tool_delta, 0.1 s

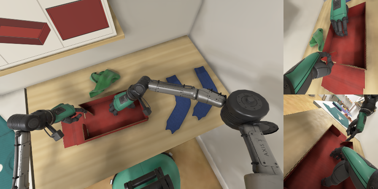R -90 660 184, -1 100 1, -94 -1 -34, 81, tips 16 -3 124, 21 92 125, 4 95 125, -13 95 122, -28 95 107. L -317 618 120, -10 98 -19, -46 -22 -86, 0, tips 33 -78 95, 29 -109 122, 5 -40 64, -10 -37 59, -22 -37 55. Base. Camera 676, 0 93 38, 100 0 0

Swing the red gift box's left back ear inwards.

R502496519502501500497t499503500i500502500m500498501r500501500l500501500 L499482498500500500500t500500500i501499500m500500500r500500500l500500500 B500500500
